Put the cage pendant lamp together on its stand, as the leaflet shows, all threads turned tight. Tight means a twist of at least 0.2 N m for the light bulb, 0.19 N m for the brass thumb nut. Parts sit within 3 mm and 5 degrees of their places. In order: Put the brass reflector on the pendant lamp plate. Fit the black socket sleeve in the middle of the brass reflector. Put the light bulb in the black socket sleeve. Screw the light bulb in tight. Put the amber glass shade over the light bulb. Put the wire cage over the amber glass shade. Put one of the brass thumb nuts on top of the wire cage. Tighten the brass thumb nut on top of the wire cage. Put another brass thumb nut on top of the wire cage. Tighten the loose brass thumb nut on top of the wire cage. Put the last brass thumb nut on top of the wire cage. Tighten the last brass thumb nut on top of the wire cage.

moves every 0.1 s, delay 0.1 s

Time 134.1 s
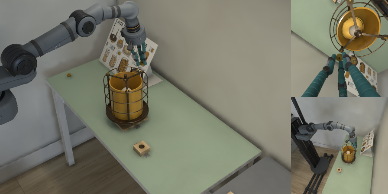C539 R492756628516598512413520454024e433679583

R499506500
R499512500499499501500
R499515500
R500515501
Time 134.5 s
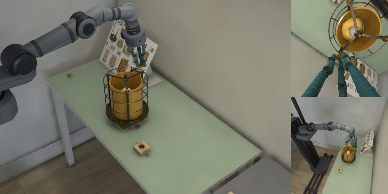C539 R491760628515598511414518453024e434682584

R500512501500499500500
R500510500
R500508500
R500507500
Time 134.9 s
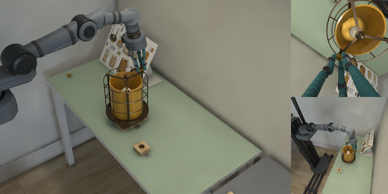C539 R491765628515598511414518453024e434684584

R500504500
hold
hold
R499500500500500500506
hold
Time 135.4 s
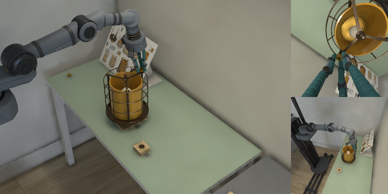C539 R491766629515598511414519452025e434685584

R500501500502513502500
R500501500505536505500
R500501500508551506500
R500501500509556507500
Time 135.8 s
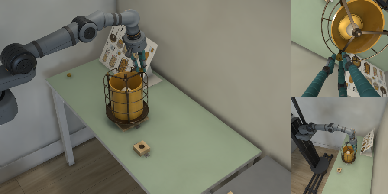C539 R491766629515598511402516486025e434685585

R500501499509557507500
R500502500509557507500
R500502500509557507500
R500502500509557507500e499501499
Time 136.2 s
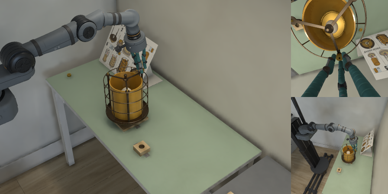C539 R491766629515598511425504565025e433686586

R500503500509557507500
R500503500510556507500
R500503500509556507500
R500502500509557507500
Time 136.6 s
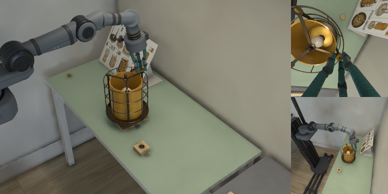C539 R491766629515598511500489599025e432687587

R500502500509557507500e496512504
R500502500509557507500
R500501499509557507500
R500501499509557507500
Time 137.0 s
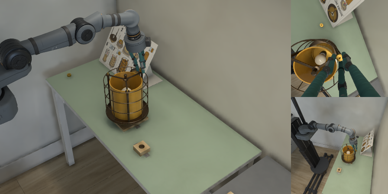C539 R491767629515598511582482554025e431691588

R500501499509557507500
R500501500509557507500e499504501
R500501500509557507500e500500500
R500501500509557507500
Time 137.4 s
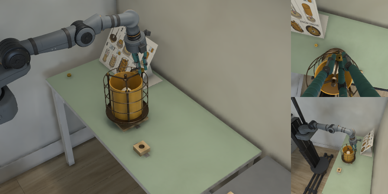C539 R491767629515598511597487482025e431693588

R500501500509556507500
R500501500509556507500e501500500
R500500500507544505500
R500500499503521503500
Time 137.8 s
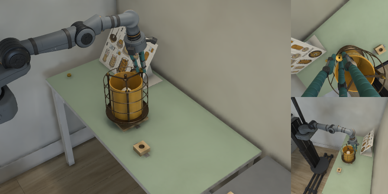C539 R491767629515598511553502415025e431694589

R500500499501506501500
hold
hold
hold
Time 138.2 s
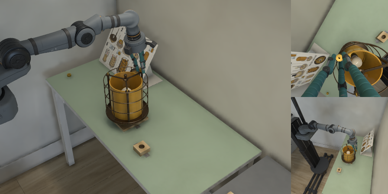C539 R491767629515598511543504410025e431694588

R500500499500500500510
R500500499500500500508
hold
hold
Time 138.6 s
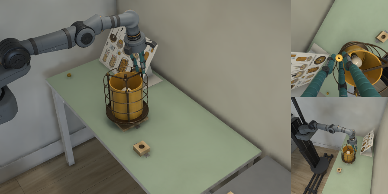C539 R491767628515598511543504410033e431694588

R500500501498486498500
R500499501494463495500
R500498500492448493500e501484500
R500499500491443493500
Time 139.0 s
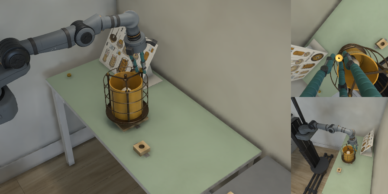C539 R491767629515598511572497431033e430690588

R500499500491443493500
R501499501491442493500
R500500500491442492500
R500500499491443492500
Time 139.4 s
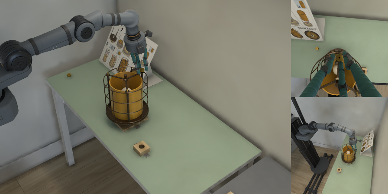C539 R491767629515598511598484511033e431685587

R500500500491443493500
R500500500491442493500
R501500500491442493500
R500500500490443493500
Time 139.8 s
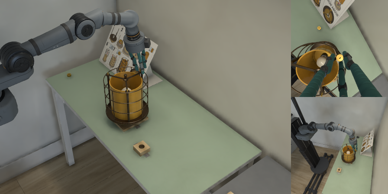C539 R491767629516598512543482589033e433683586

R500500500490443493500
R499500500491442493500
R500500500491442493500
R500500500491442493500
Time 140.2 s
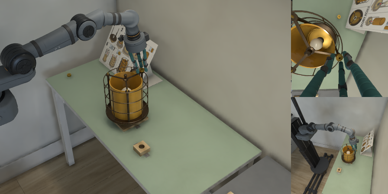C539 R491767629516598512468494595033e434683585

R500500500490442493500
R500500500490443493500
R499501500491443493500
R500500500491442492500
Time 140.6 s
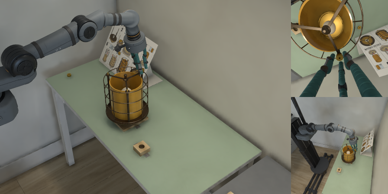C539 R491767629515598512407510537033e434685584

R501500499490442492500
R500500500490443493500
R499500501490443493500
R500500500490442493500
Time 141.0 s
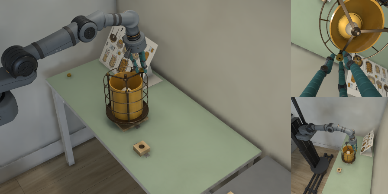C539 R491767629516598512414519452033e434685583

R500500499490442493500
R500501499491442493500
R500501501493455494489
R500501500496479497500
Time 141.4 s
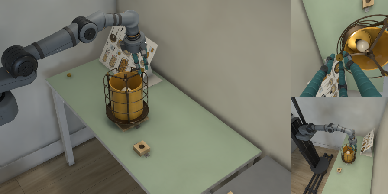C539 R491767629515598512483515403033e434686583

R500500500499495499500
hold
hold
R500500500500500500495
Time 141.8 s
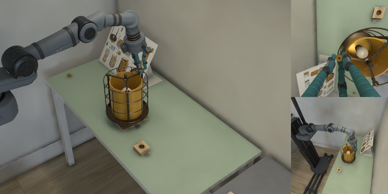C539 R491767629516598512493513401025e434685583

R500500500502513502500
R500500500506536505500
R500500500509552507500
R500500500510557507500
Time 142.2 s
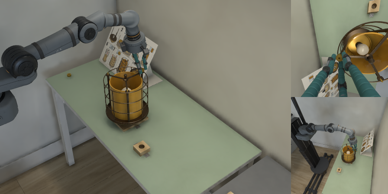C539 R491767629516598511459517410025e434685584

R500500500510558507500
R500500500510558508500e501499498
R500500500510558508500
R500500500510557507500
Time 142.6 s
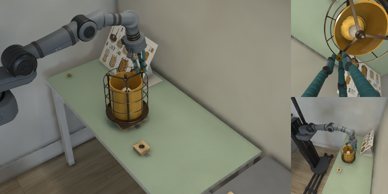C539 R491767629515598511404518477025e434685584

R500500500510558507500
R500499500510558508500
R500499500510558508500
R500500500510558507500
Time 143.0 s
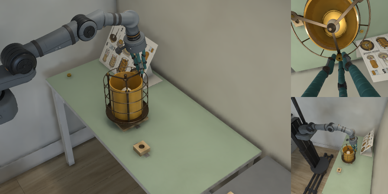C539 R491767629515598511420505560025e434684585

R500500500510557507500
R500500500510558507500
R500501500510558507500e500496500
R500501500510557507500
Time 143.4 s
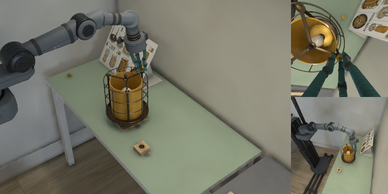C539 R491767629516598511495489599025e433683586

R500500500510557508500
R500500500510558508500
R500500500509558507500
R500500499509558507500
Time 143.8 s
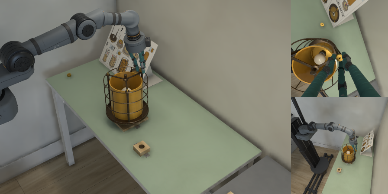C539 R491767629515598512573481566025e432684587

R500501499510558507500
R500501500510558507500
R500501500509558507500
R500501500510558508500
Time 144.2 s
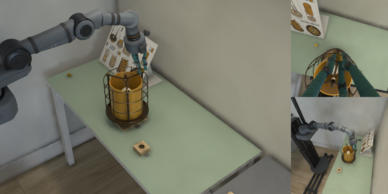C539 R491767629516598511598486484025e431686588

R500501500510557507500
R500500500510557507500
R500500499508545506500
R500499499504522503500
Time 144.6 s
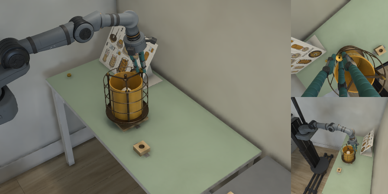C539 R491767629516598512553502415025e430689589

R500499499
hold
R500499499500500500500
hold
hold
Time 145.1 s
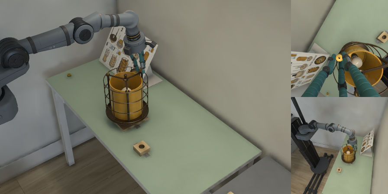C539 R491767629516598512543504410025e430690589

R500499499500500500510
R500499499500500500508
hold
hold
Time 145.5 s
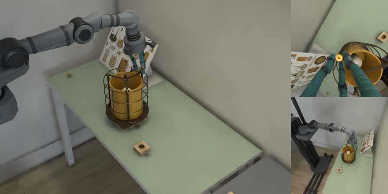C539 R491767628516598512543504410033e430690589

R500500501498487498500
R500500501494464495500
R500499500491448493500
R501499500490443493500
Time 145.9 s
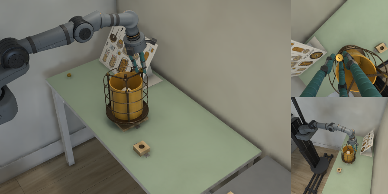C539 R491767629516598512578495438033e430687589

R500500500490442493500
R500500500491442493500
R500499501491442493500
R500500500491443493500
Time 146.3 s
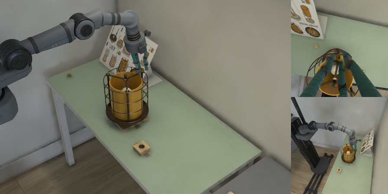C539 R491767629516598512596482522033e432684587

R500500500491443493500
R500500500490442493500
R500500500490442493500
R500501500491443493500
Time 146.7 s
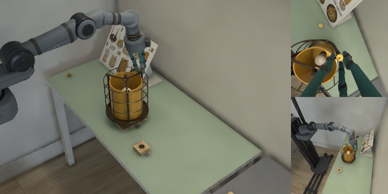C539 R491767629516598511533484593033e433683586

R500500500491442493500
R500500500491442493500
R500500500491442493500
R500500500491443493500
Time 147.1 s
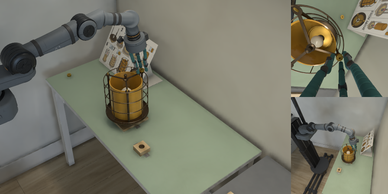C539 R491767629515598512458496591033e434684584

R500500500490443493500
R500500499490442492500
R499500500491442492500
R500500500490442493500
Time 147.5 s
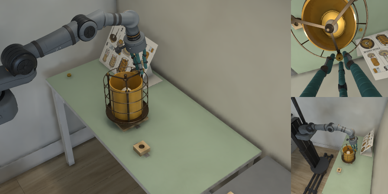C539 R491767629516598512404512526033e434683583

R500500500490443493500
R499500501490443493500
R500500499490442493500
R500500499491442493500
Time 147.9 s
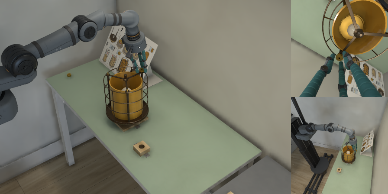C539 R491767629516598512421519442033e434685584

R500501499491443493500
R500501500490443492500
R500501501492455494489
R500500501496478497500
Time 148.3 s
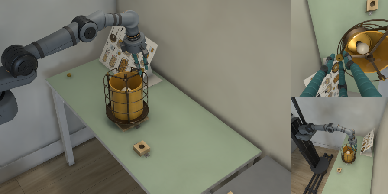C539 R491767629516598512488514402032e434685583

R500500500
R500500499500500500500
hold
hold
R500500500502513502495
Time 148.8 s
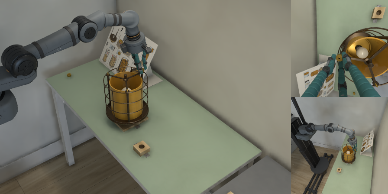C539 R491767629516598512493513401025e434685583

R500500500506536505500
R500500500509552507500e500499499
R500500500510557507500
R500500500510558507500
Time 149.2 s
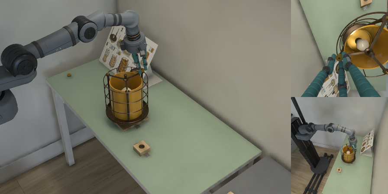C539 R491767629516598511440519422025e434685584

R500500500510557508500e501501499
R500500500510558508500
R500500500510558507500
R500500500510557507500
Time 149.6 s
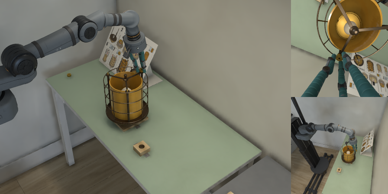C539 R491767629516598511402515510025e434684584

R500500500510557507500
R500500500510558508500
R500500500510558508500
R500500500510558507500
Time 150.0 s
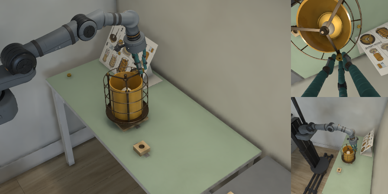C539 R491767629515598511435501576025e434684585

R500501500510558507500
R500501500510558507500
R500501500510558507500e501499500
R500501500510557507500
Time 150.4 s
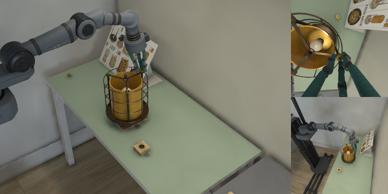C539 R491767629516598512516486598025e433683586

R501501500510558508500
R500500500510558508500
R500500500510558507500
R500500500510558507500
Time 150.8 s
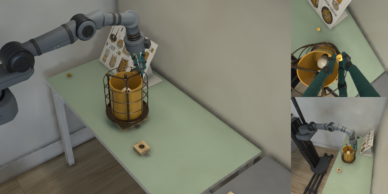C539 R491767629515598512586481547025e432683587

R500500500509557507500
R500501500509558508500
R500501500510558508500
R500501500510558507500
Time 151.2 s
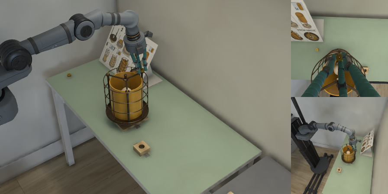C539 R491767629515598511592490462025e431687588

R500500500510557507500
R500500499508545505500
R500500499504522503500
hold
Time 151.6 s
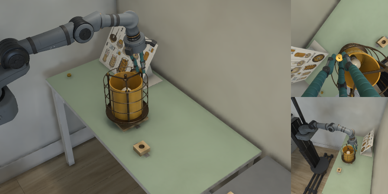C539 R491767629516598512544504410025e429689589

hold
R500499499500500500510
R500499499500500500508
hold
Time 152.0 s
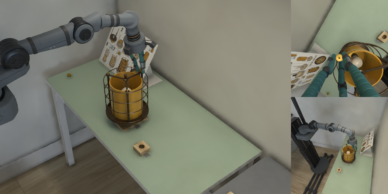C539 R491767629516598512543504410027e430689589

hold
R501500500499495499500
R500500501496475497500
R500499501492454494500
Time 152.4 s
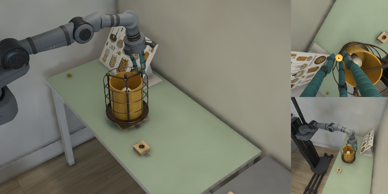C539 R491767629516598512549503413033e430688588

R500499500491445493500
R500500500490443493500
R501500500491442492500
R500500500491442493500
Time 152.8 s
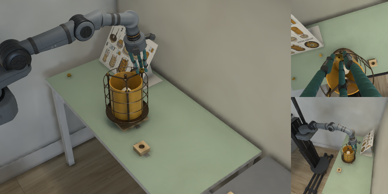C539 R491767629516598511597487478033e431684587

R499500500491442493500
R500500500490442493500
R500500500490443493500
R500500500491443493500
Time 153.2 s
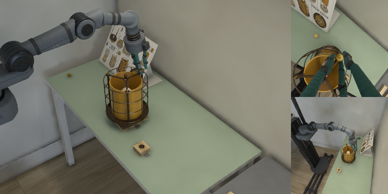C539 R491767628515598511577481561033e433684586

R500500501491443493500
R500500500491442493500
R500500500491442493500
R501500500491442493500
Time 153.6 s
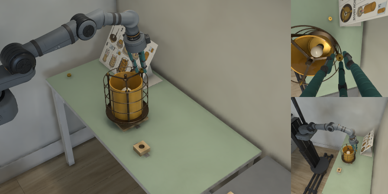C539 R491767629516598512501488599033e434683585

R500500500490442493500
R499500500490442492500
R499500500491443493500
R500500500491443493500
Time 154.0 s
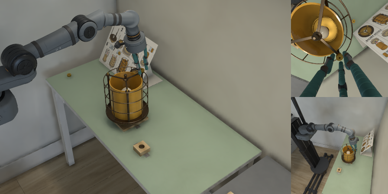C539 R491767629516598512424505564033e434684584

R501500499490442493500
R500500500490442493500
R499500500490442493500
R499500500491443492500
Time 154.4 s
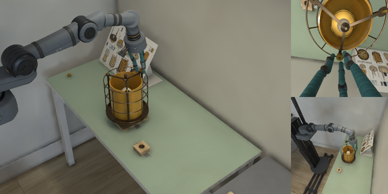C539 R491767629515598512403517482033e434685584

R500500500491443492500
R500500499490442493500
R500501500490442493500
R500501501491446493489
